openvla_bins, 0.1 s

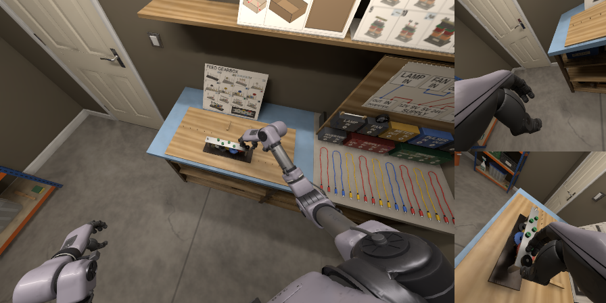R 116 -27 851, 1 47 88, -91 -37 21, 31, tips 15 24 124, 23 70 125, 5 70 125, -11 40 66, -27 38 59. L -477 322 582, 0 47 88, 49 77 -41, 44, tips 15 -18 124, 23 -76 126, 5 -76 125, -13 -76 122, -34 -77 109. Base. Head -29 62. Camera 871, 0 -47 -88

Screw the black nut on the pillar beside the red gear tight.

128 128 128 128 111 94 83 128 128 128 128 128 128 128 128 128 128 128 128 128 128 128 128 128 128 128 128 128 117 128 128 128 128 128 128 128 128 128 128 128 128 128 128 128 128 128 128 128 128
